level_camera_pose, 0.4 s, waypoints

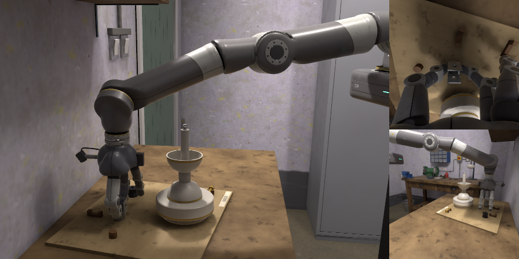R -188 440 937, -1 100 4, 10 -4 99, 22, tips 0 -24 175, 30 107 171, 0 21 177, -30 105 171. Camera 482, 0 24 97, 100 -1 0
R453610484499600504510496599022t500500500i500500500m500500500r500500500

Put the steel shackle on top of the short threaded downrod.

R456598483498600505497495600008t500513495i500493504m500478492r500492505
